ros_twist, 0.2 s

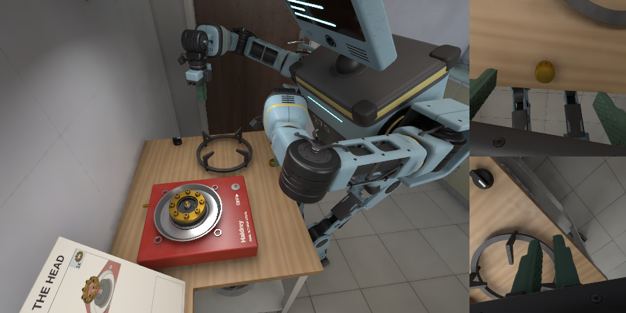R 492 -330 1018, -1 -1 -100, -66 -75 1, 14. L 299 -44 903, 0 -1 -100, -36 -93 1, 110. Base. Camera 627 474 1415, -24 -71 -67, -94 33 -2

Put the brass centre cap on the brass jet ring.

right_twist: {linear: {x: 0.000, y: 0.000, z: 0.000}, angular: {x: 0.00, y: 0.00, z: 0.00}}
right_gripper: {position: 0.014}
left_twist: {linear: {x: 0.016, y: 0.014, z: -0.132}, angular: {x: 0.00, y: 0.04, z: -0.04}}
left_gripper: {position: 0.070}
cmd_vel: {linear: {x: 0.000, y: 0.000}, angular: {z: 0.00}}
